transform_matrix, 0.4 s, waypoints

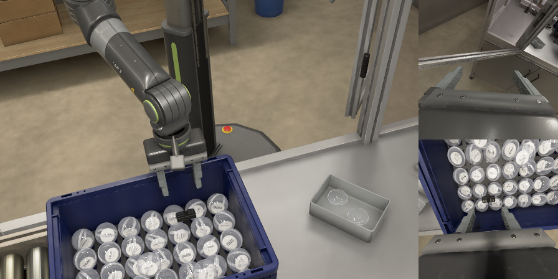R 314 -701 244, 3 -3 -100, -72 -69 0, 57. L 339 298 169, 71 -53 -45, -48 -84 24, 110. Camera 716 -1208 982, -39 61 -69, 87 48 -7
right matrix: 0.691 -0.722 0.029 0.314 -0.721 -0.692 -0.030 -0.701 0.042 -0.001 -0.999 0.244; gripper: 0.057
left matrix: 0.511 -0.479 0.713 0.339 -0.048 -0.845 -0.533 0.298 0.858 0.238 -0.455 0.169; gripper: 0.110

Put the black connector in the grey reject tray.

right matrix: 0.691 -0.722 0.029 0.314 -0.722 -0.692 -0.029 -0.702 0.041 0.000 -0.999 0.209
left matrix: 0.510 -0.480 0.714 0.339 -0.047 -0.844 -0.534 0.298 0.859 0.239 -0.453 0.134
